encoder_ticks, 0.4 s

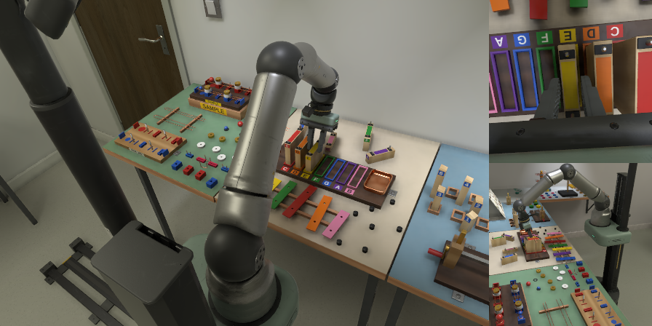R joints -10 46 -5 81 6 69 4, 584 80 90, -28 1 -96, 2 100 0, 25. Torso joints 508. Base. Camera -235 -284 810, 59 48 -65, 55 -83 -12
1931,2577,1995,2969,2116,2831,2099,25,508,0,0,2048

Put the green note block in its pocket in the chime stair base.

1956,2589,1992,2861,2110,2922,2083,25,508,0,0,2048
